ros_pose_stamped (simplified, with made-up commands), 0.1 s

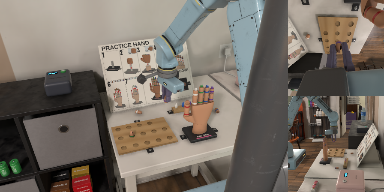R 485 84 157, 2 3 -100, -97 -23 -2, 13. Base. Camera -216 359 608, 83 -23 -51, -28 -96 -3
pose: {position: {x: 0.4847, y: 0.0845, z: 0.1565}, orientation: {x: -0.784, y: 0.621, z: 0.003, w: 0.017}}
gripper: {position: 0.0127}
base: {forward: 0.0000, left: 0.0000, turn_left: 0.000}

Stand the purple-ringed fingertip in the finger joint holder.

pose: {position: {x: 0.4871, y: 0.0878, z: 0.1045}, orientation: {x: -0.783, y: 0.621, z: 0.002, w: 0.019}}
gripper: {position: 0.0081}
base: {forward: 0.0001, left: -0.0001, turn_left: 0.000}
